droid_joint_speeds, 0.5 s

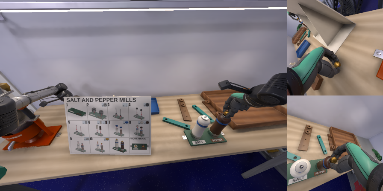R joints 95 72 -88 121 56 -78 70, 494 -280 178, 0 -1 -100, 95 -31 1, 19, tips 14 29 125, 24 63 126, 6 63 125, -10 41 57, -22 41 52. L joints 81 61 -102 40 134 -93 -130, 430 511 15, -1 0 -100, 22 98 0, 16, tips 16 -30 124, 24 -62 125, 6 -59 125, -10 -43 56, -22 -42 51. Torso joints 290. Base. Camera 122 20 509, 77 19 -60, 22 -98 -2

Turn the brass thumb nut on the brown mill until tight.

[-0.09, 0.21, 0.10, -0.24, 0.83, 0.70, -1.82, 0.70, 0.001, -0.011, 0.001, 0.000, 0.012, 0.000, 0.000, 0.009, 0.000, 0.001, -0.002, 0.012, 0.002, -0.002, 0.008, 0.00, -0.01, 0.00, -0.02, 0.00, -0.01, -0.01, 0.99, 0.000, 0.000, 0.000, 0.000, 0.000, 0.000, 0.000, 0.000, 0.000, 0.000, 0.000, 0.000, 0.000, 0.000, 0.000, 0.000, 0.000, 0.000, 0.000]
